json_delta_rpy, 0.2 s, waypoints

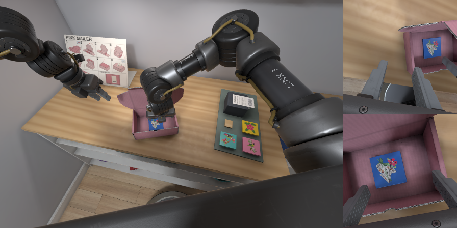R 509 -29 117, 38 -1 -92, -3 -100 0, 96. L 549 199 250, 20 -25 -95, -35 -92 17, 39. Head -10 53. Camera 123 -11 647, 59 -11 -80, -17 -98 0

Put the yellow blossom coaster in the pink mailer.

{"right": {"position": {"x": -6.9, "y": -151.1, "z": 2.5}, "rotation": {"roll": -0.3, "pitch": 0.4, "yaw": -5.4}}, "left": {"position": {"x": 0.7, "y": -1.7, "z": -0.2}, "rotation": {"roll": -0.1, "pitch": 0.1, "yaw": 0.3}}, "head": {"pan": 0.4, "tilt": 0.0}}
